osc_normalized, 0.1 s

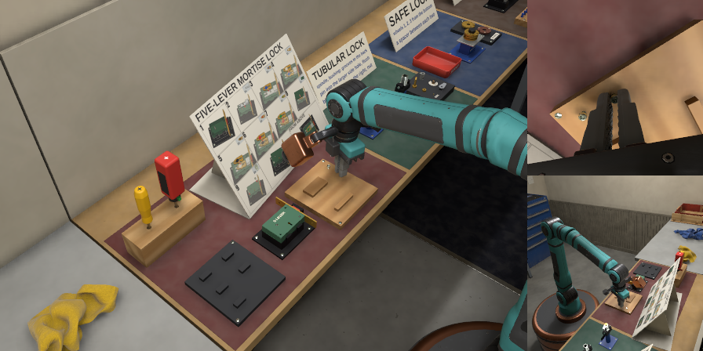R 622 -120 34, 0 0 -100, -92 39 0, 8. Base. Camera 143 779 1014, 45 -55 -70, -79 -62 -3

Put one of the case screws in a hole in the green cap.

[0.001, 0.000, 0.050, 0.000, 0.000, 0.000, 0.87, 0.000, 0.000, 0.000]
